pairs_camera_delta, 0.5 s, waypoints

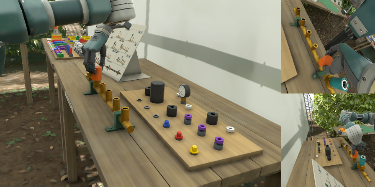R -172 -96 974, -3 94 33, -50 27 -82, 33, tips 15 23 124, 24 70 125, 6 71 125, -10 43 56, -22 41 51. Base. Camera 369, 4 -94 -34

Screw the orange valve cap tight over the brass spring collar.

position x=+0 y=+1 z=-2 rotation rx=-2.3 ry=+61.1 rz=+21.7 grip=-15 thumb thumb_x=+3 thumb_y=+20 thumb_z=-6 index index_x=-2 index_y=-12 index_z=-2 middle middle_x=+0 middle_y=-11 middle_z=-4 ring ring_x=+0 ring_y=+0 ring_z=+0 little little_x=+0 little_y=+0 little_z=+0
